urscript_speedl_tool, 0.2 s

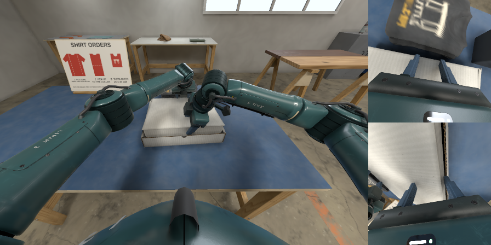R 18 329 364, -28 91 31, 7 34 -94, 69. L -8 346 609, -4 80 59, 100 -1 7, 50. Base. Head 0 42. Camera 425, 0 67 74, 100 0 0

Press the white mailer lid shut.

speedl(in_tool([0.002, 0.013, -0.004, -0.04, 0.01, 0.05]), a=5) # right
rq_move(86) # right
speedl(in_tool([0.000, 0.000, 0.000, 0.00, 0.00, 0.00]), a=5) # left
rq_move(139) # left
set_base([0.000, 0.000, 0.00])
set_head([0.00, 0.00])
